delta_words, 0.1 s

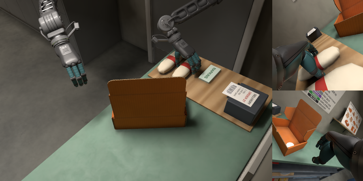R -255 600 620, 12 97 -23, 46 -26 -85, 40, tips 15 19 124, 21 74 125, 4 74 125, -12 74 121. L 171 754 808, 15 98 -15, -67 21 72, 79, tips 15 0 125, 21 -94 126, 4 -94 126, -13 -95 122. Base. Camera 1608, -6 74 67, 100 8 0

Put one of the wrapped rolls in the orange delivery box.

R right 0 open 1t500500500i501500501m500500500r500501500 L right 0 close 5t500497500i500505500m500506500r500505500 B500500500
